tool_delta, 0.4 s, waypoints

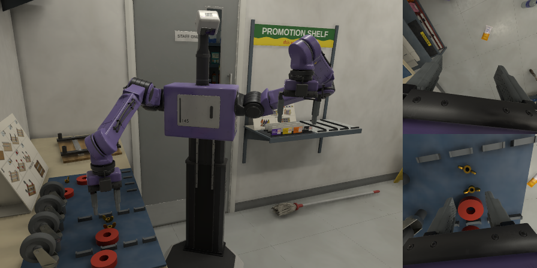R -287 465 776, 0 100 1, 92 0 39, 54. L 308 193 872, 0 100 0, 98 0 -21, 94. Base. Camera 550, 0 27 96, 100 -2 0

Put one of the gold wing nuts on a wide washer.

R498503557500499500500 L500499500500500500500 B500500500
